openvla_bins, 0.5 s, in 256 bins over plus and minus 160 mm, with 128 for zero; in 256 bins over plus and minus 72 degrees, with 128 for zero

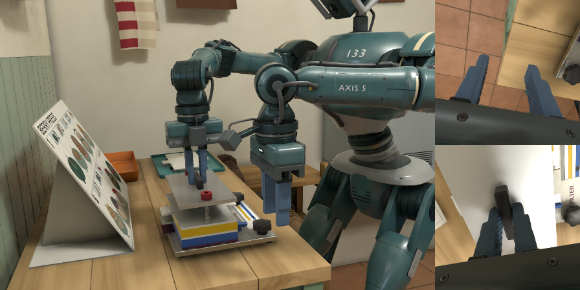R -42 68 854, 6 97 22, 97 -11 23, 14. L 95 109 673, 4 97 23, -27 -22 94, 43. Base. Camera 381, -4 -97 -23

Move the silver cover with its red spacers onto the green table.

118 123 151 128 128 128 1 128 128 128 128 128 128 100 128 128 128
